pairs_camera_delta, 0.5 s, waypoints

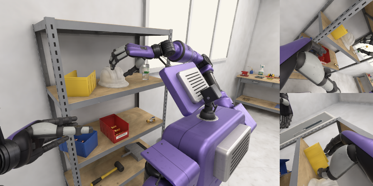R -129 -149 955, -69 58 42, -70 -39 -60, 79, tips 26 29 218, 37 134 220, 7 135 219, -22 136 213, -48 139 191. L -259 137 625, 78 -3 63, 63 2 -78, 168, tips 26 19 216, 37 -183 218, 7 -183 219, -22 -184 213, -49 -181 180. Camera 1701, 1 -94 -33

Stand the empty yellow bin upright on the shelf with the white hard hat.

done
